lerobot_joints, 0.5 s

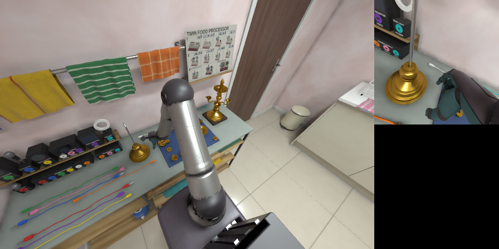R joints 8 45 10 111 -26 -15 31, 563 69 915, 0 26 -97, 100 -2 -1, 44, tips 15 6 124, 15 88 126, 6 44 74, -10 41 66, -22 40 59. Torso joints 770. Base. Camera 11 113 1655, 58 -35 -74, -52 -86 0
{"j1.pos": 7.8, "j2.pos": 45.4, "j3.pos": 9.6, "j4.pos": 111.4, "j5.pos": -26.4, "j6.pos": -15.0, "j7.pos": 30.7, "grip.pos": 46, "thumb_x.pos": 14.9, "thumb_y.pos": 6.2, "thumb_z.pos": 124.4, "index_x.pos": 15.0, "index_y.pos": 87.6, "index_z.pos": 125.6, "middle_x.pos": 6.3, "middle_y.pos": 43.6, "middle_z.pos": 74.3, "ring_x.pos": -9.7, "ring_y.pos": 40.7, "ring_z.pos": 66.2, "little_x.pos": -21.8, "little_y.pos": 39.5, "little_z.pos": 59.2, "t1.pos": 770.4, "forward.pos": 0.0, "left.pos": 0.0, "turn_left.pos": 0.0}

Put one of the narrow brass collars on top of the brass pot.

{"j1.pos": 5.6, "j2.pos": 48.6, "j3.pos": -3.8, "j4.pos": 120.4, "j5.pos": -20.0, "j6.pos": -28.1, "j7.pos": 23.6, "grip.pos": 46, "thumb_x.pos": 14.8, "thumb_y.pos": 6.6, "thumb_z.pos": 124.5, "index_x.pos": 15.0, "index_y.pos": 87.4, "index_z.pos": 125.6, "middle_x.pos": 6.3, "middle_y.pos": 43.6, "middle_z.pos": 74.4, "ring_x.pos": -9.8, "ring_y.pos": 40.7, "ring_z.pos": 65.8, "little_x.pos": -21.6, "little_y.pos": 39.5, "little_z.pos": 59.3, "t1.pos": 770.4, "forward.pos": -0.1, "left.pos": 0.0, "turn_left.pos": 0.0}
